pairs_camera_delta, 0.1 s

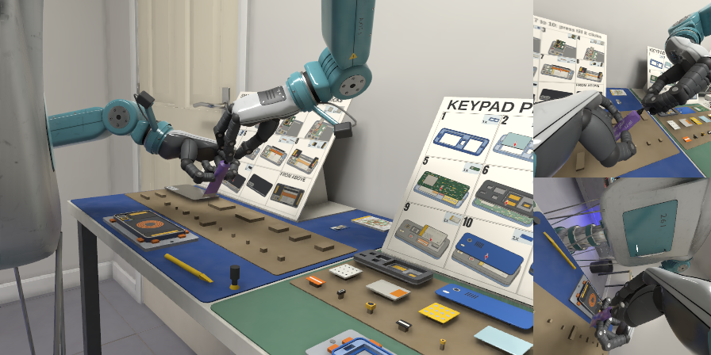R -55 -44 711, -44 65 62, -88 -16 -45, 1, tips 16 38 124, 25 54 126, 6 55 125. L -80 9 748, 48 72 -49, -78 10 -61, 8, tips 18 -30 107, 19 -62 108, 6 -45 63. Base. Camera 252, 4 -98 -19

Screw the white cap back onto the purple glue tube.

R: position x=-1 y=+2 z=+2 rotation rx=+0.0 ry=+0.1 rz=-0.1 grip=-1 thumb thumb_x=+0 thumb_y=+6 thumb_z=-2 index index_x=-1 index_y=-4 index_z=-2 middle middle_x=+0 middle_y=-3 middle_z=-1 | L: position x=+0 y=+0 z=+0 grip=-8 thumb thumb_x=+0 thumb_y=-4 thumb_z=-2 index index_x=+0 index_y=+7 index_z=-3 middle middle_x=+0 middle_y=+0 middle_z=+0
